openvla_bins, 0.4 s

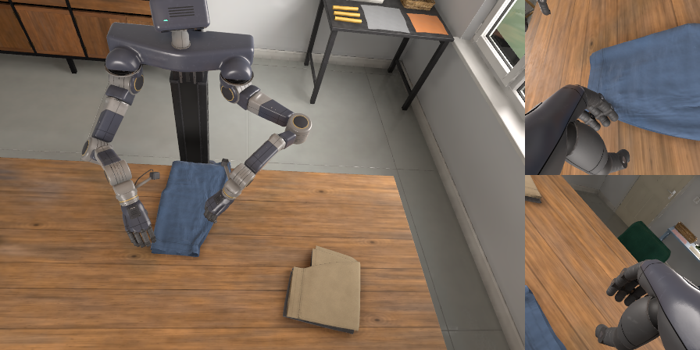R -384 200 1145, 1 67 74, 46 66 -60, 41, tips 15 19 124, 21 75 125, 4 75 126, -13 75 122, -27 78 109. L -171 137 1321, 2 48 88, 89 -41 20, 42, tips 15 -18 124, 21 -75 125, 4 -75 125, -13 -76 122, -28 -78 110. Base. Camera 2044, 12 -58 -81

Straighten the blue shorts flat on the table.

125 134 143 133 134 134 110 128 128 128 128 128 128 128 128 128 128 128 128 128 128 128 114 146 113 131 94 100 110 128 128 128 128 128 128 128 128 128 128 128 128 128 128 128 128 128 128
